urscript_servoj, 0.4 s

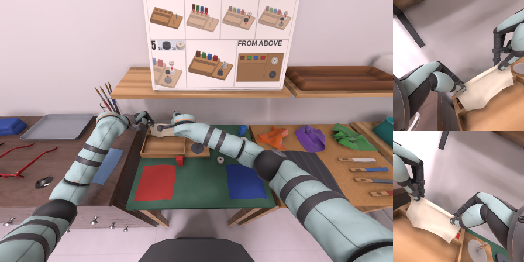R joints 71 12 -54 76 32 -73 102, 624 114 117, 24 37 -90, 97 -3 25, 0, tips 13 32 105, 15 42 105, 5 39 53. L joints 37 35 -9 97 59 -69 46, 627 214 116, 22 -38 -90, -97 2 -25, 0, tips 13 -36 105, 14 -47 107, 5 -38 53. Torso joints 191. Base. Head 0 37. Camera 180 1 568, 66 0 -75, 0 -100 0
servoj([1.2331, 0.2162, -0.9482, 1.3260, 0.5597, -1.2703, 1.7813]) # right
rq_move(255) # right
set_thumb([0.013, 0.032, 0.105]) # right
set_index([0.015, 0.042, 0.105]) # right
set_middle([0.005, 0.039, 0.053]) # right
servoj([0.6426, 0.6032, -0.1499, 1.6954, 1.0279, -1.2068, 0.8009]) # left
rq_move(255) # left
set_thumb([0.013, -0.036, 0.105]) # left
set_index([0.014, -0.047, 0.107]) # left
set_middle([0.005, -0.038, 0.053]) # left
set_torso([0.191])
set_base([0.000, 0.000, 0.0000])
set_head([-0.0016, 0.6497])

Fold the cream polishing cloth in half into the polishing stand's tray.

servoj([1.2858, 0.2083, -0.9749, 1.2111, 0.5158, -1.1534, 1.7550]) # right
set_thumb([0.015, 0.053, 0.096]) # right
set_index([0.018, 0.021, 0.094]) # right
set_middle([0.005, 0.038, 0.053]) # right
servoj([0.7001, 0.5827, -0.1549, 1.5906, 1.0042, -1.1193, 0.7157]) # left
rq_move(254) # left
set_thumb([0.015, -0.060, 0.095]) # left
set_index([0.019, -0.019, 0.093]) # left
set_middle([0.005, -0.038, 0.052]) # left
